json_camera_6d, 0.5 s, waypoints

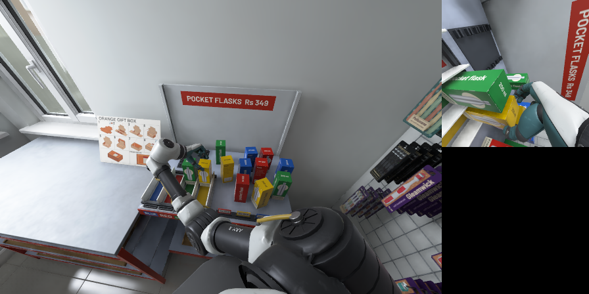R -83 76 710, 62 65 44, 15 -65 75, 59, tips 15 9 125, 24 84 126, 6 84 126, -10 40 64, -22 40 57. Base. Head -40 40. Camera 674, 0 -76 -65
{"arm": {"position": [-0.083, 0.076, 0.710], "rotation": [-0.768, 0.404, 0.497, 0.146, -0.646, 0.749], "gripper": 0.059, "thumb": [0.015, 0.009, 0.125], "index": [0.024, 0.084, 0.126], "middle": [0.006, 0.084, 0.126], "ring": [-0.010, 0.040, 0.064], "little": [-0.022, 0.040, 0.057]}, "base": [0.000, 0.000, 0.000], "head": [-0.697, 0.701]}

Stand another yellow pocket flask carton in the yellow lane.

{"arm": {"position": [-0.013, 0.048, 0.712], "rotation": [-0.766, 0.533, 0.359, -0.097, -0.648, 0.755], "gripper": 0.070, "thumb": [0.015, 0.004, 0.125], "index": [0.023, 0.090, 0.126], "middle": [0.006, 0.090, 0.126], "ring": [-0.010, 0.041, 0.066], "little": [-0.022, 0.040, 0.057]}, "base": [0.000, 0.000, 0.000], "head": [-0.680, 0.700]}
